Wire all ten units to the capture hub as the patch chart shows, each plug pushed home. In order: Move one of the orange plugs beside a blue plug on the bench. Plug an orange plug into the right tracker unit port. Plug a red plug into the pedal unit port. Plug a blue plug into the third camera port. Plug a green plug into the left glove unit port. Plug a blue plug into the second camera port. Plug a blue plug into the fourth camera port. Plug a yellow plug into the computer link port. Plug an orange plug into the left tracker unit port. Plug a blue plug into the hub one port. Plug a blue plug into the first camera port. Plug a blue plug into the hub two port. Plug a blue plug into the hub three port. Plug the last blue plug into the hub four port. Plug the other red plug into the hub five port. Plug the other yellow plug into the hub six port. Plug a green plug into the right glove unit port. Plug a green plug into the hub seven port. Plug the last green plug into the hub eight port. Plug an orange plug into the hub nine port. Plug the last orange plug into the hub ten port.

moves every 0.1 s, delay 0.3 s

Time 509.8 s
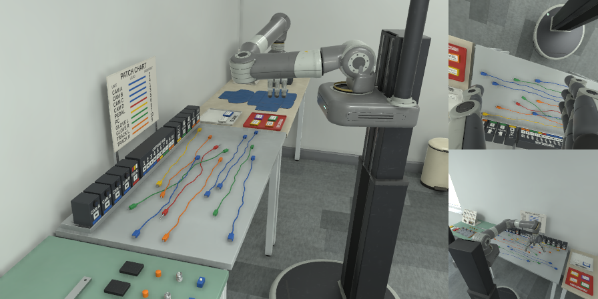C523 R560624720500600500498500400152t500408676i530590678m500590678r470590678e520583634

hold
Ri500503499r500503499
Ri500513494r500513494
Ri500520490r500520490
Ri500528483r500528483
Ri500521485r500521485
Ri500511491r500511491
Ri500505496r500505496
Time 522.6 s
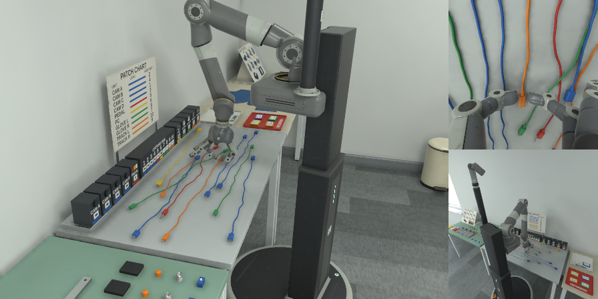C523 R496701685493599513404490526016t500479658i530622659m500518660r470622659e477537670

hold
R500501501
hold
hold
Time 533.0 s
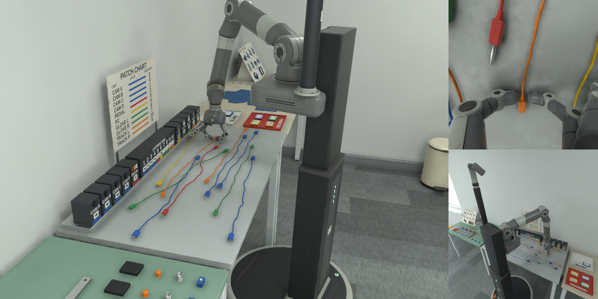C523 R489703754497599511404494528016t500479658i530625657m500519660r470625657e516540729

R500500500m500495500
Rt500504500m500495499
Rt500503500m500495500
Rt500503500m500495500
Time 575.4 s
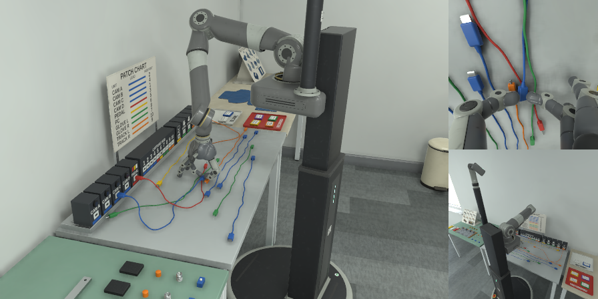C523 R480699641499599513412493547011t500481657i530595676m500515662r470596676e480553693

R498502501t500502499m500495497
R496503501t500500499m500500501
Rt500498500m500502500
R499502500t500497500m500503500
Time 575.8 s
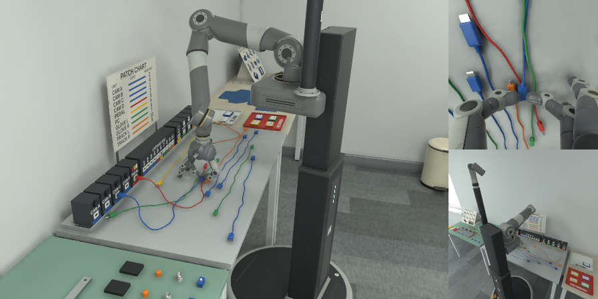C523 R480700641499599513412493546011t500481658i530595676m500515662r470595676e480553693

Rt500496501m500504500
R500500500
R500491500
R500481502t500497501
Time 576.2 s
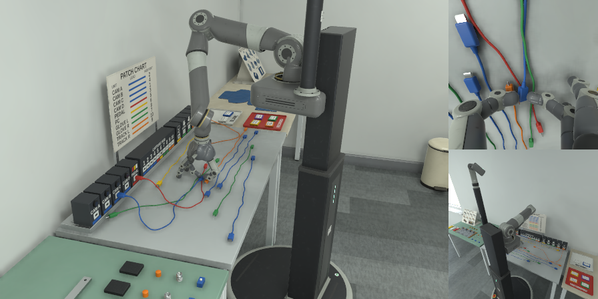C523 R479700641499599513412493546015t500480656i530595676m500518662r470595676e480553693

R503472511t500501500i500514493m500501499r500514493
R506469521500499500500i500519489m500500499r500517491
R510473535500498499500i500518489r500517490e527468526
R514481546500497499500i500515490m500499499r500516489
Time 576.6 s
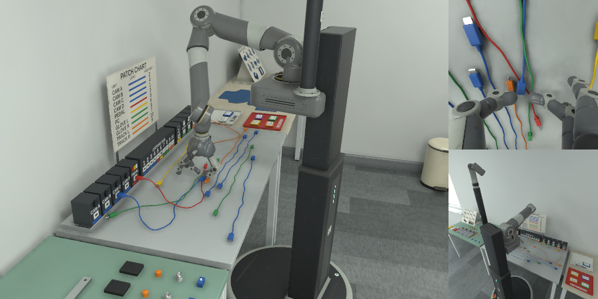C523 R480692643498599513412493546019t500477658i530598675m500519662r470597675e483546695

R515490551499497500500i500512491r500513490
R515497551500497500500i500508493r500510492
R514502548500497499500i500505496
R513505542500497499500
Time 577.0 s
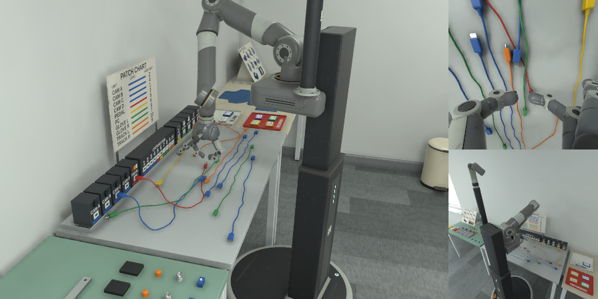C523 R485683662498599512410493542017t500479657i530620661m500519661r470619662e497533708

R511506533
R510506524500499500500
R507504516
R505502509501499500500
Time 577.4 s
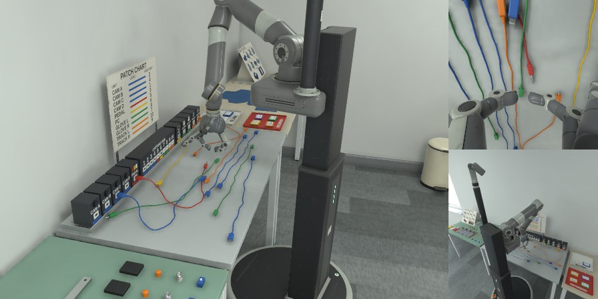C523 R490685681498599512408494538017t500479658i530625657m500519660r470624657e507529716

R503501505
hold
hold
R500500500
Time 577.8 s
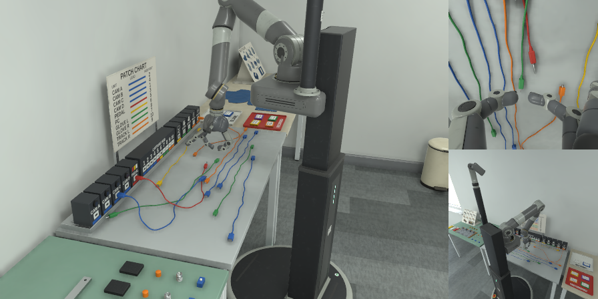C523 R493686686498599512407493537017t500479658i530625657m500519660r470624657e510530719

hold
hold
R498510496500501501500
R496521492500501502500
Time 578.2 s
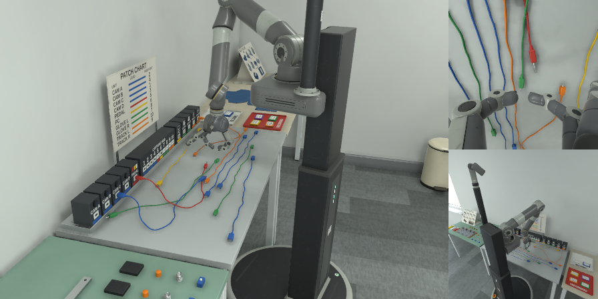C523 R493686686498599513407493537017t500479658i530625657m500519660r470624657e510530719

R495528492501501503500
R496530494501501503500
R499523496
R501515499
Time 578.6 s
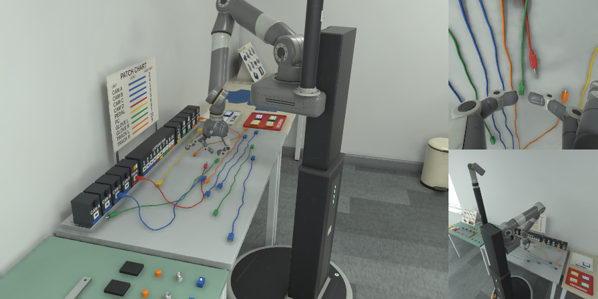C523 R491695683496599513408491538017t500479658i530625657m500519660r470624657e506540721

R501509502
R501505502
R500502502
R500502502t500500501
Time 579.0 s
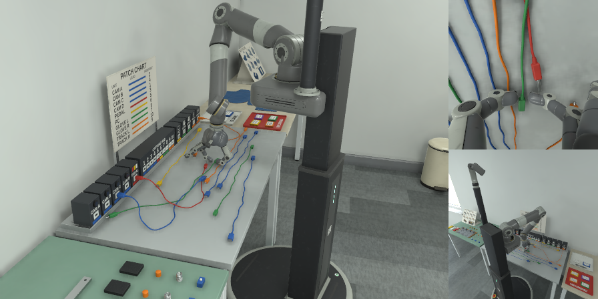C523 R491702682495599513408490539017t500479657i530625657m500519660r470624657e504549723

hold
hold
Rt500504501m500495500
hold
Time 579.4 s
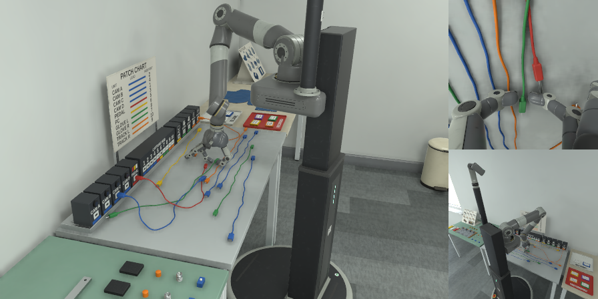C523 R491703682495599513408490539016t500479657i530625657m500519660r470624657e504549723

Rt500499501m500495500
Rm500495500
Rm500495500
Rm500495500
